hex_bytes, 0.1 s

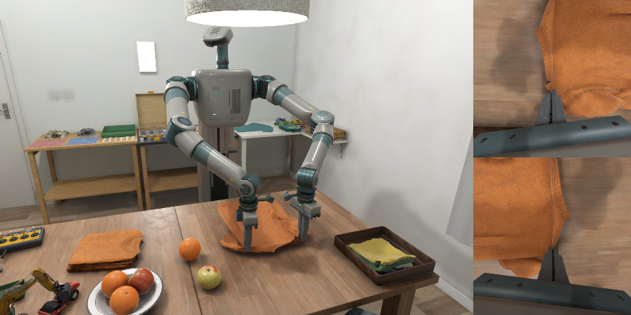R 44 677 946, 0 100 0, 13 0 -99, 2. L 269 677 1015, 0 100 0, -46 0 89, 3. Base. Camera 712, 0 32 95, 100 0 0

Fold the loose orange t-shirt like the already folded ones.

800800800800800800FFF7FF7FC8097DE805800F96800800800
